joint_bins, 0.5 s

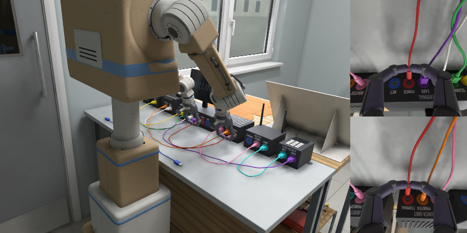R joints 37 7 -51 63 -46 -62 0, 452 -120 834, 30 1 -96, -1 100 1, 2, tips 0 -10 130, 0 8 131. L joints 34 2 -48 61 -36 -67 -9, 451 92 834, 30 1 -95, -1 100 0, 2, tips 0 10 130, 0 -8 131. Torso joints 645. Base. Camera -464 -813 1373, 61 70 -36, 76 -65 2

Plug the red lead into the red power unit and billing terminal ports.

130 128 124 125 133 132 125 0 128 128 128 128 128 128 132 123 131 117 128 130 126 0 128 128 128 128 128 128 128 128 128 128
